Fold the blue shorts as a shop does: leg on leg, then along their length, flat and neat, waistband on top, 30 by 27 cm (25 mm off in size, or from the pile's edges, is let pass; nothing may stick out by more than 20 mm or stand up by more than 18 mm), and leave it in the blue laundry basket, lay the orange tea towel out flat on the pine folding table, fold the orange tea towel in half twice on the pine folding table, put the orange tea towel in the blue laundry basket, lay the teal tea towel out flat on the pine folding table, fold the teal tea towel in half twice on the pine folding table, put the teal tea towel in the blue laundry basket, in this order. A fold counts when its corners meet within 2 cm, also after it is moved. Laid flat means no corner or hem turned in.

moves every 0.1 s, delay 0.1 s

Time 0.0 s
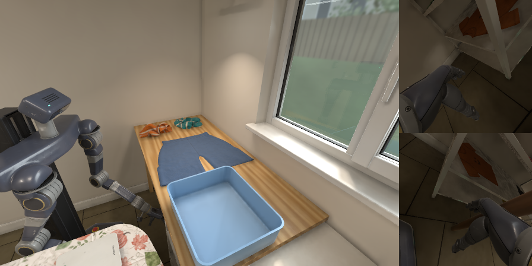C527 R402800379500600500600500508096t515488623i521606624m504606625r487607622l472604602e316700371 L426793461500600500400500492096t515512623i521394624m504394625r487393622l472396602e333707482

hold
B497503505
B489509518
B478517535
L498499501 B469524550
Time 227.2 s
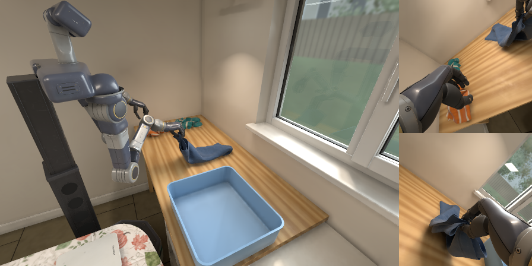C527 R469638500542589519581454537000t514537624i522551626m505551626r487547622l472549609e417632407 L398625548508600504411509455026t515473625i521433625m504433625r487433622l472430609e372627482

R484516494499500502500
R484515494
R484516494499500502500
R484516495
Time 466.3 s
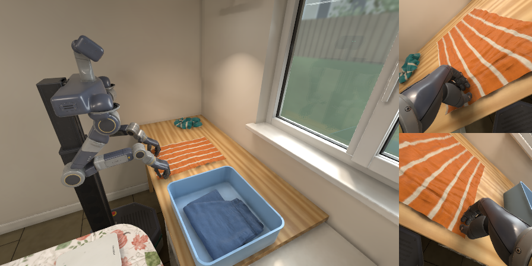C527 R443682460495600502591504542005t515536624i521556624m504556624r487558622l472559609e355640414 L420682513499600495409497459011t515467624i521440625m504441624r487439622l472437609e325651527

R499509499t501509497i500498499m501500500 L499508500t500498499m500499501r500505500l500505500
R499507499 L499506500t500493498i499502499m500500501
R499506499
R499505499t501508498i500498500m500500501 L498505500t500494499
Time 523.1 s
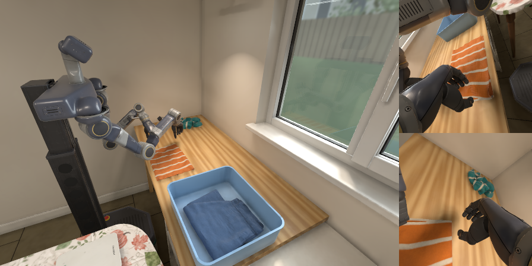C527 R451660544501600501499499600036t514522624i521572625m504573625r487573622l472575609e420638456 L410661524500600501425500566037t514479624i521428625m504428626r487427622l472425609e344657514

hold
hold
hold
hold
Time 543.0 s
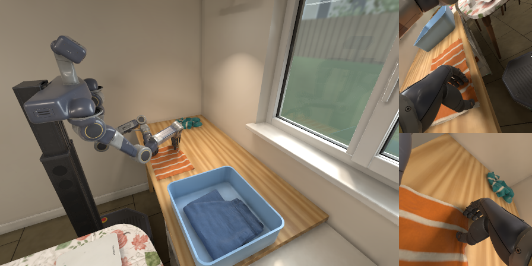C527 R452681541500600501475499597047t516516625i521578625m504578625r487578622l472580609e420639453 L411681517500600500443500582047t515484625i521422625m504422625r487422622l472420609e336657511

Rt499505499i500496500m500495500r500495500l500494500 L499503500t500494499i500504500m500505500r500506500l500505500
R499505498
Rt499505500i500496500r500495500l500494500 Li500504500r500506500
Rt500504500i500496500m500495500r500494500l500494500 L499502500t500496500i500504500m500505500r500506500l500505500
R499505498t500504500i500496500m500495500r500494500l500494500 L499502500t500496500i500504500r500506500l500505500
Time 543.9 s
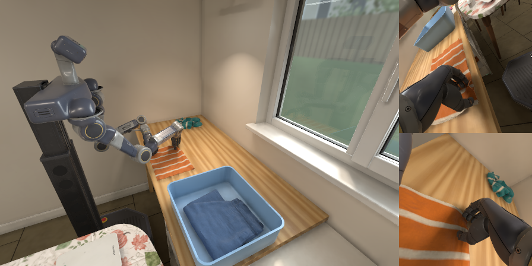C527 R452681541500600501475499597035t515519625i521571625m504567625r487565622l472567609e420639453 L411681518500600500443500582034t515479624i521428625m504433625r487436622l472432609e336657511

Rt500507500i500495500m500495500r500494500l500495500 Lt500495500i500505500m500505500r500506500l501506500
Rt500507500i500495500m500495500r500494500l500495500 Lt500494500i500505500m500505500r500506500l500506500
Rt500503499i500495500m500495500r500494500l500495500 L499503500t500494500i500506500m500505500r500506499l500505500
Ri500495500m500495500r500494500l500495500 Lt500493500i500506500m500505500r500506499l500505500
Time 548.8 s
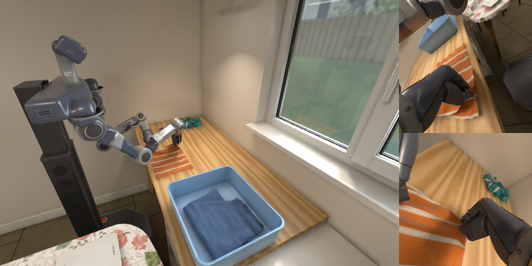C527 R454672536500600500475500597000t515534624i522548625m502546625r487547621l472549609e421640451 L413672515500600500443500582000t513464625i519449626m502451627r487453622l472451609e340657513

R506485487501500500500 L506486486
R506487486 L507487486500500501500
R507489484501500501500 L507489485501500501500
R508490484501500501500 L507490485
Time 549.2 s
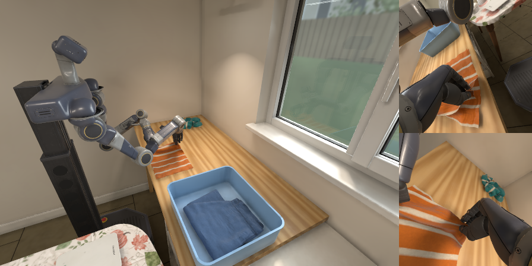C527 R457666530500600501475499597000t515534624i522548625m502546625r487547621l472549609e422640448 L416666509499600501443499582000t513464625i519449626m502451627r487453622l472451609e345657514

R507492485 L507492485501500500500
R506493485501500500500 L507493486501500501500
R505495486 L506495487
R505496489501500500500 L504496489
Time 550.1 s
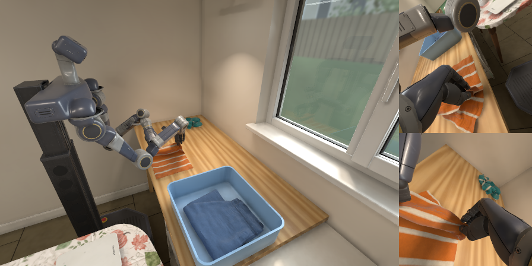C527 R461663522499600503475496597000t515534624i522548625m502546625r487547621l472549609e423642445 L420663501498600502443497582000t513464625i519449626m502451627r487453622l472451609e349657515

L499500500501500500500
R500499497 L500500497
R502500494501500500500 L502500493
R505500490502500501500 L505500489501500501500
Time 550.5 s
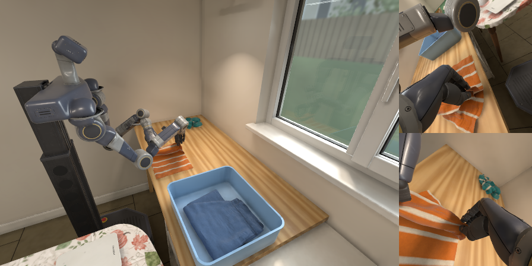C527 R462663521499600504475496597000t515534624i522548625m502546625r487547621l472549609e423642444 L420663500498600503443496582000t513464625i519449626m502451627r487453622l472451609e350657515

R506501488 L506501487502500501500
R506501487502500500500 L506502486502500501500
R507502486502500500500 L507502485502500501500
R507503485502500501500 L507503484502500501500
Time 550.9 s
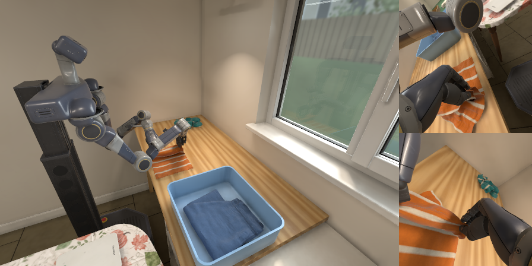C527 R465664515498600507475493597000t515534624i522548625m502546625r487547621l472549609e422644441 L423664494496600506443493582000t513464625i519449626m502451627r487453622l472451609e353656515

R507504485503500501500 L507504484502500501500
R507506485503500501500 L507506483502500502500
R508508484503500501500 L507508483503500502500
R507511484503499501500 L506511484503500502500
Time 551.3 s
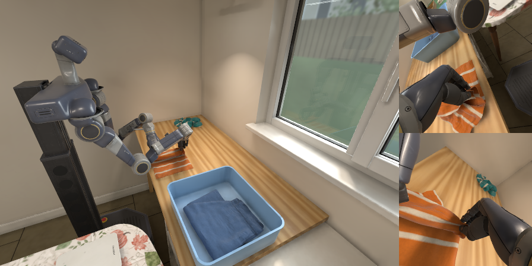C527 R468667509497599511475488596000t515534624i522548625m502546625r487547621l472549609e421645437 L427667487493599510444488582000t513464625i519449626m502451627r487453622l472451609e356656514

R507512484503500501500 L506513485503500502500
R507513485504500501500 L507513485503500501500
R507513486504500500500 L506512485502500501500
R507512486504500501500 L506511486503500502500
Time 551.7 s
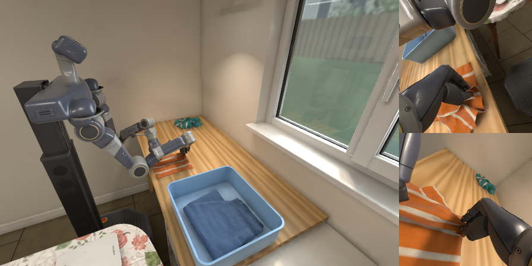C527 R471672502496598517475482595000t515534624i522548625m502546625r487547621l472549609e420647434 L430672480490598514444483581000t513464625i519449626m502451627r487453622l472451609e359655513

R506510487504500501500 L506511487503500502500
R506509488503500501500 L506510487503500502500
R506509489503500501500 L505509488503500502500
R505508489503500501500 L504508490502500502500
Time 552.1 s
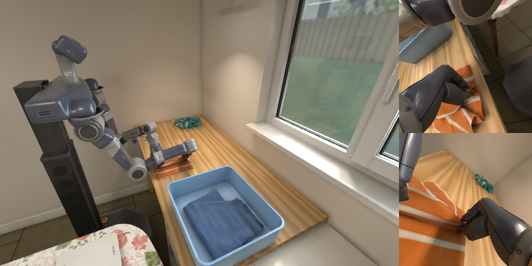C527 R474677497494597523475477594000t515534624i522548625m502546625r487547621l472549609e419648432 L432677475487597520445476580000t513464625i519449626m502451627r487453622l472451609e363654512

R503506491503500500500 L503507491502500501500
R502504494 L501505494
R500502497 L500502498
hold
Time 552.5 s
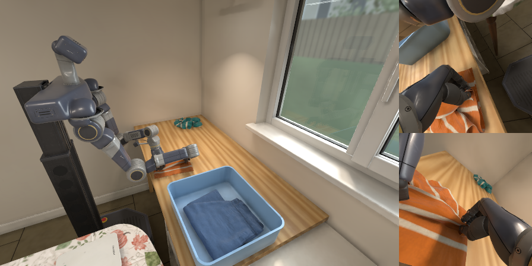C527 R475679494494597525476474593000t515534624i522548625m502546625r487547621l472549609e419648430 L434679472486597522445474579000t513464625i519449626m502451627r487453622l472451609e365654511

R499500500
hold
hold
hold
L498500500
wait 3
R500496497 L497498500
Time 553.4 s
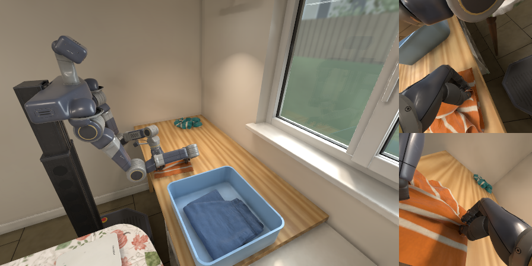C527 R475679494494597525476474593000t515534624i522548625m502546625r487547621l472549609e419648430 L434679472486597521445474580000t513464625i519449626m502451627r487453622l472451609e365654511

R501492494 L496497500
R502493493 L496498500
R501496493 L496499500
R501498492
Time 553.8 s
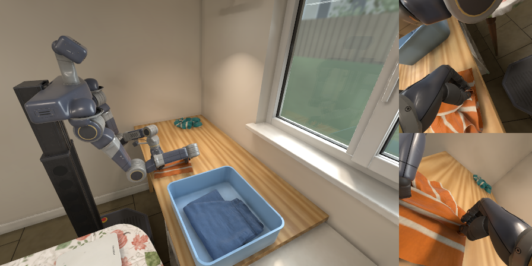C527 R476677492494597525476474593000t515534624i522548625m502546625r487547621l472549609e419648430 L432678472486597521445475580000t513464625i519449626m502451627r487453622l472451609e364654512

R502501492 L497500500
R502504492 L497502500
R501506492 L497503500
R501505495 L498502500500500501500
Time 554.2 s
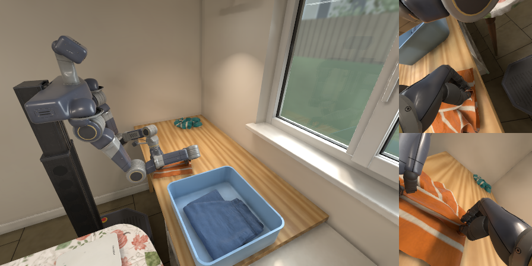C527 R477678488494597525476474593000t516534624i522548625m502546625r487547621l472549609e419648429 L432679472486597521445475580000t513464625i519449626m502451627r487453621l472451609e363654512

L498500500
R500500500
hold
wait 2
R500499500500500500500t502527489i497483492m502493496 Li500517492m503510494
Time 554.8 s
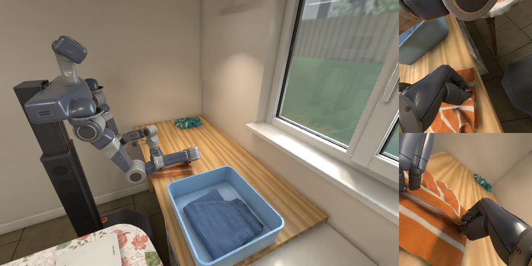C527 R477679487494597525476474593000t516535624i522549625m503546625r487547621l472549609e419649428 L432679473485597521445474580000t513464625i519449626m502451627r487453621l472451609e363654512

R500498499t501518494i498492496m501500498r499507501l498506501 L498499499t504479491i501508496m502502496r500493501l499494501
R500498499t500499499i499510500m501515500r499516501l498516501 Lt503499498i501491500m501491498r499484501l498485501
R501498499t499486501i500518500m500521500r499523500l499523501 L499498500t501515500i501482500m499478501r499476501l499478500
R501497499t499482501i499520500m501520500r500516500l501517500 Lt501520501i500482500m500482500r500481500l501483500
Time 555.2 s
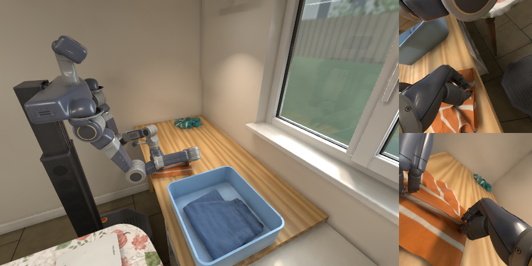C527 R478678487494597525476474593009t516534623i521557625m503558625r486561622l470563610e419648428 L431679472485597521445474580008t515464623i521442625m504441626r487440622l470438610e363654512

R499497499t499484501i500517500m501513500r502508499 Lt500517501i500484500m500488499r502488499l501490499
Rt500494500i500509500m501509500r501506500l502506499 L499499500t500507500i500492500m500494498r502488498l502493499
Rt500499500i500503500 Li500497500r502490499
Rt500501500m500502500r500504500 L499499500m500498500r501491499
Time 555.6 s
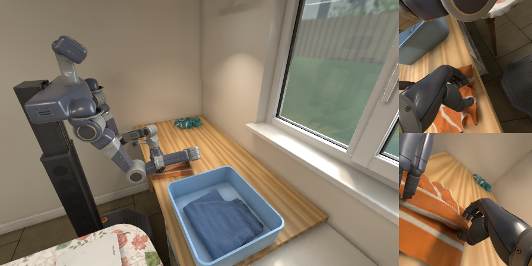C527 R478677486493597525476474593039t515519624i521574625m504573625r487572622l473574610e420648428 L431679472485597521445474580039t515480624i521427626m504427625r489423620l472425609e364654512

Lr500500501
Lr499505501
hold
hold
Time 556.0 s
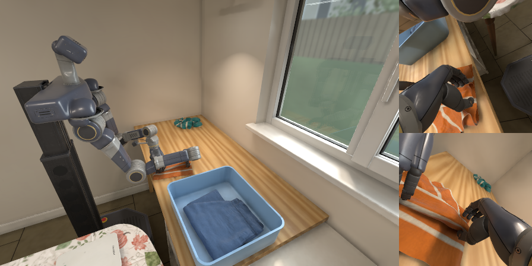C527 R478678486493597525476474593039t515520624i521573626m504573625r488574622l473575609e420648428 L431679472485597521445474580039t515480624i521427626m504426625r488425621l473424609e364654512

hold
hold
R499499501
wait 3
R499491500 L498490501499500499500
R499481500 L497480502498500498500
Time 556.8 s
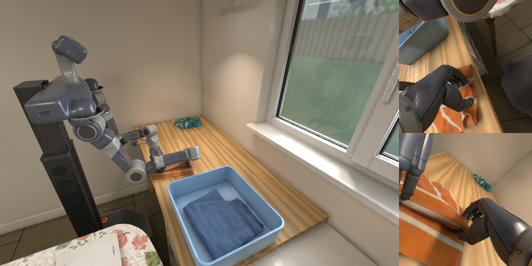C527 R478677487493597525476474593039t515520624i521573626m504573625r488574622l473575609e420648429 L431678472485597521445474580039t515480624i521427626m504426625r488426621l473424609e364654512

R500478499 L498477503497500497500
R500479499 L498478505496500497500
R502479498499502500500 L498478507496500498500
R503480497 L499478510497500498500
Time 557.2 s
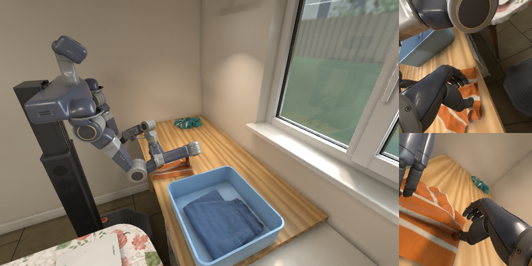C527 R478669486494597525476474593039t515520624i521573626m504573625r488574622l473575609e421647429 L431670474489598517444480581039t515480624i521427626m504426625r488426621l473424609e364654512

R503482496499502500500 L499481512497500498500
R503484496499503500500 L500485515497500498500
R504486495498503499500 L500488517497500497500
R504489495498504499500 L500491519496500497500
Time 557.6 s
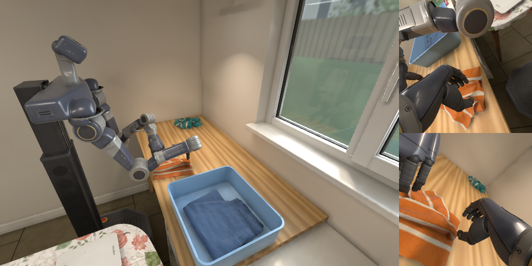C527 R480661484495597524480476595039t515520624i521573626m504573625r488574622l473575609e424645429 L432661479492599511444487582039t515480624i521427626m504426625r488426621l473424609e365653513

R504492495498504500500 L500494522496500498500
R503494495498504500500 L500497523497500498500
R502496497 L500498514
R500498499 L499499504
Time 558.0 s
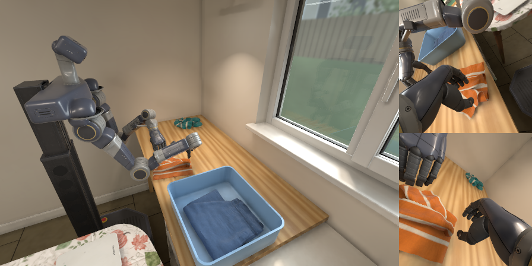C527 R482657482496598521485479597039t515520624i521573626m504573625r488574622l473575609e425645429 L432659488496600506443493582039t515480624i521427626m504426625r488426621l473424609e364654515

hold
hold
L499500500
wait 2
L500501507498497498500t500498500i500502500r500502500l500501500
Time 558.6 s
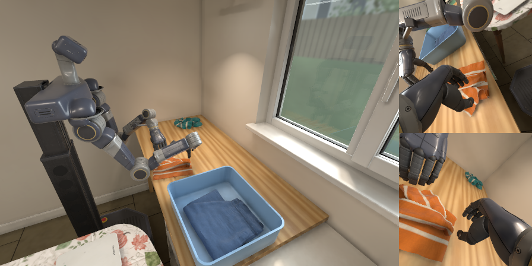C527 R482657482496598521485479597039t515520624i521573626m504573625r488574622l473575609e425645429 L432658489496600506443493582039t515480624i521427626m504426625r488426621l473424609e364654515

L501502514496493497500t501493499i500504499m500501500
L501503518495491496500t500498500i500502500m500501500
L501505519495490495500t500495499i500503499m500502500l500501500
L502507518494489494500t499502500i500499500
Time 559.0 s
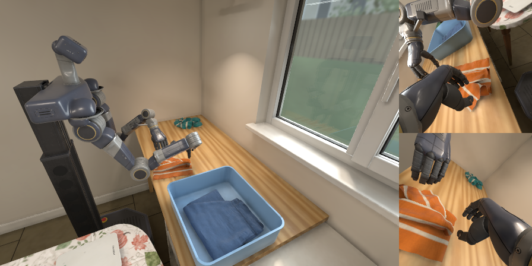C527 R482657482496598521485479597039t515520624i521573626m504573625r488574622l473575609e425645429 L434660496501600499433502574033t515476624i521430625m504427625r488428621l473425609e358656516

L503507517494488493500
L504508516494487493500t500503501
L505510515495486493500
L505512513495486492500
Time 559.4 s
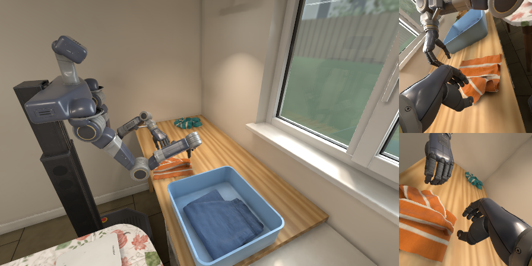C527 R482657482496598521485479597039t515520624i521573626m504573625r488574622l473575609e425645429 L437664502512599491421516559035t515478624i521429625m504428625r488428621l473426609e347657514

L504513510496486492500
L503515506497488494500
L503517502497491495500
L502519500498494496500
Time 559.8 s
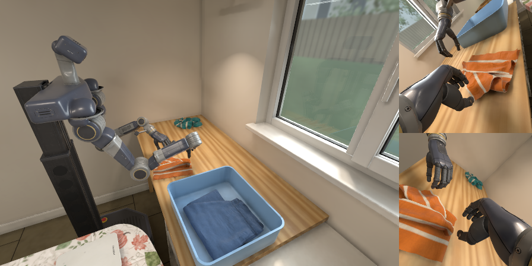C527 R482657482496598521485479597039t515520624i521573626m504573625r488574622l473575609e425645429 L439671505524596488414527543035t515478625i521429625m504428625r488428621l473426609e336657513

L501520500499495497500
L501519499499496497500
L500516499499497498500
L499508500500498499500
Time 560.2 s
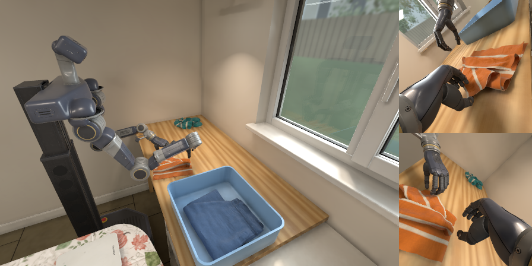C527 R482657482496598521485479597039t515520624i521573626m504573625r488574622l473575609e425645429 L440679505528595488412531537035t515478625i521429625m504428625r488428621l473426609e330656512

L499502500
hold
hold
L502501499500500501500
L505503497502500504500
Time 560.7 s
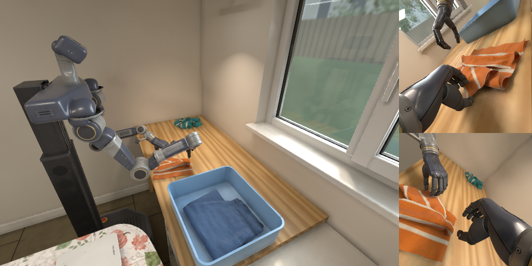C527 R482657482496598521485479597039t515520624i521573626m504573625r488574622l473575609e425645429 L440680505528595489412530536035t515478625i521429625m504428625r488428621l473426609e330656512

L507505496503500507500
L507505497503500508500
L506506497503500508500
L505506497503500509500
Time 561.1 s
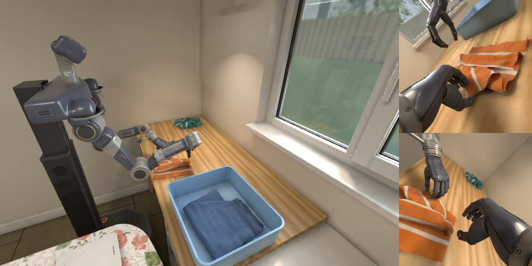C527 R482657482497598521485479597039t515520624i521573626m504573625r488574622l473575609e425645429 L443680504519598493409520537036t515479625i521429625m504428625r488428621l473426609e338657514

L504506497504500510500
L504506498504500510500t500497499
L502505498503500507500t500496499
L500504499501500503500t500495499
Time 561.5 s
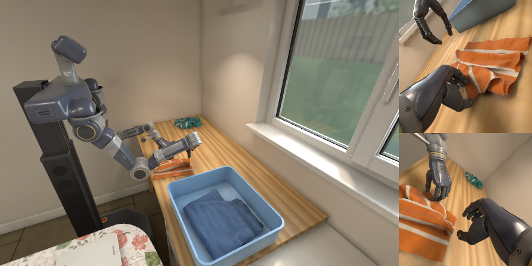C527 R482657482497598521485479597039t515520624i521573626m504573625r488574622l473575609e425645429 L444681504504600499407504538038t515481624i521429625m504428625r488428621l473426609e347657514

Lt500495499i500501500r499506500l500506500
Lt501491499i500503500m500501500
Lt501490499i500504500m500502500
Ll500501500
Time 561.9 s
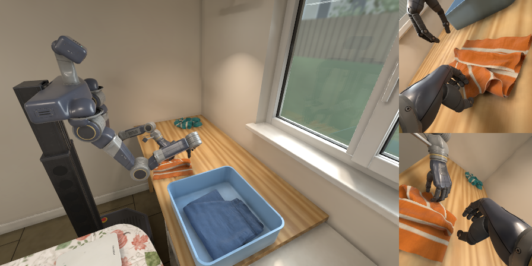C527 R482657482497598521485479597039t515520624i521573626m504573625r488574622l473575609e425645429 L444682504502600499407503538033t515478624i521430625m504429625r487433621l473431609e347657514

Lm500502500r500501500l500501500
Lt500498500r500502500l500502500
Lt500501501l500503500
Lr500502500
Lm500501500r500502500l500502500
